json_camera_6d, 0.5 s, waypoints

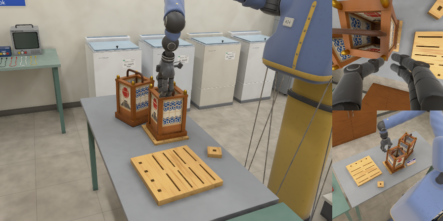R -18 -93 1445, -14 79 60, 38 60 -70, 16, tips 0 -20 176, 15 19 178, -15 18 178. Base. Camera 1620, 4 -91 -42
{"arm": {"position": [-0.018, -0.093, 1.445], "rotation": [0.916, -0.128, 0.381, 0.377, 0.601, -0.705], "gripper": 0.016, "thumb": [0.000, -0.020, 0.176], "index": [0.015, 0.019, 0.178], "middle": [-0.015, 0.018, 0.178]}, "base": [0.000, 0.000, 0.000]}

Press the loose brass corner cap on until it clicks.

{"arm": {"position": [-0.018, -0.095, 1.447], "rotation": [0.916, -0.132, 0.379, 0.380, 0.590, -0.712], "gripper": 0.019, "thumb": [0.000, -0.023, 0.178], "index": [0.015, 0.021, 0.178], "middle": [-0.015, 0.021, 0.178]}, "base": [0.000, 0.000, 0.000]}
